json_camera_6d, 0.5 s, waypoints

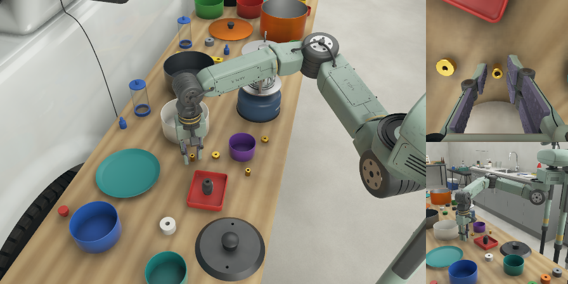R -63 39 1115, 1 71 71, -98 15 -14, 29. Base. Camera 847, -1 -70 -71
{"arm": {"position": [-0.063, 0.039, 1.115], "rotation": [0.203, 0.692, -0.693, -0.979, 0.149, -0.138], "gripper": 0.029}, "base": [0.000, 0.000, 0.000]}

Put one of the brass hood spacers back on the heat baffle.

{"arm": {"position": [-0.064, 0.039, 1.116], "rotation": [0.203, 0.692, -0.693, -0.979, 0.149, -0.138], "gripper": 0.010}, "base": [0.000, 0.000, 0.000]}
